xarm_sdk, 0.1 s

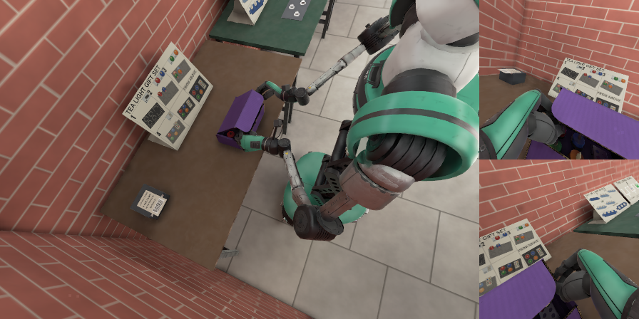R 482 -97 933, 73 49 -48, 61 -78 13, 1, tips 20 37 125, 21 55 127, 4 51 124, -12 50 121, -28 49 109. L 468 91 935, 71 -51 -49, -68 -68 -27, 0, tips 14 -38 123, 21 -48 125, 4 -49 125, -13 -50 121, -25 -50 108. Base. Camera 162 478 1784, 28 -28 -92, -90 -42 -14
right.set_servo_cartesian([482.1, -96.6, 933.2, 164.5, -60.1, 51.5])
right.set_gripper_position(11)
right.move_thumb(20.5, 37.1, 124.5)
right.move_index(21.4, 55.3, 126.6)
right.move_middle(4.1, 51.3, 123.9)
right.move_ring(-12.3, 49.6, 120.6)
right.move_little(-27.5, 49.1, 108.9)
left.set_servo_cartesian([468.2, 91.4, 934.9, -151.0, -55.8, -69.5])
left.set_gripper_position(0)
left.move_thumb(14.3, -37.9, 123.3)
left.move_index(21.4, -48.0, 124.8)
left.move_middle(3.8, -49.3, 124.5)
left.move_ring(-12.7, -50.0, 121.1)
left.move_little(-24.7, -49.8, 108.1)
base.move(0.0, 0.0, 0.0)

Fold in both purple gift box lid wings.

right.set_servo_cartesian([481.7, -96.2, 932.1, 164.5, -60.1, 52.2])
right.set_gripper_position(0)
right.move_thumb(15.7, 49.6, 120.2)
right.move_index(21.3, 50.3, 125.1)
right.move_middle(4.1, 51.2, 123.8)
right.move_ring(-11.7, 49.2, 120.3)
right.move_little(-27.6, 49.1, 108.9)
left.set_servo_cartesian([469.0, 91.6, 936.0, -147.8, -54.5, -73.2])
left.move_thumb(14.4, -40.0, 122.6)
left.move_index(21.7, -49.3, 124.8)
left.move_middle(3.9, -48.7, 124.3)
left.move_ring(-12.7, -50.1, 121.1)
left.move_little(-27.9, -53.0, 109.3)
base.move(0.0, 0.1, 0.0)
